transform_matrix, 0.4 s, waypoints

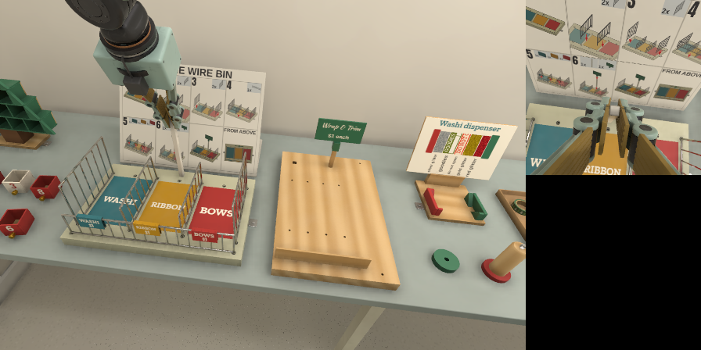R 1000 225 191, 31 -29 -91, -67 -74 0, 11. Camera 373 439 603, 57 -46 -68, -59 -80 6
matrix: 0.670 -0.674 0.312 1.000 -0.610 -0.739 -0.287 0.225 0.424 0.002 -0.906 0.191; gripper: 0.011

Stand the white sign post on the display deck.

matrix: 0.672 -0.672 0.312 1.000 -0.612 -0.741 -0.278 0.225 0.418 -0.004 -0.908 0.172; gripper: 0.000
